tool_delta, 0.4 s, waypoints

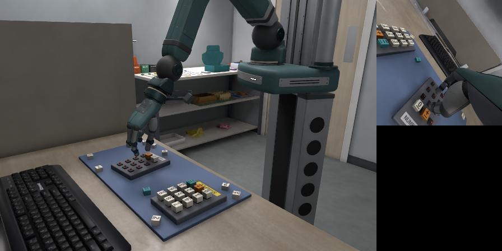R -128 298 725, -7 99 10, -64 3 -76, 13, tips 15 27 124, 16 66 126, 6 43 74. Camera 365, 0 30 95, 100 0 0

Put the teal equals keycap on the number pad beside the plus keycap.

R579561488494471445501t500499500i500501500m500500500
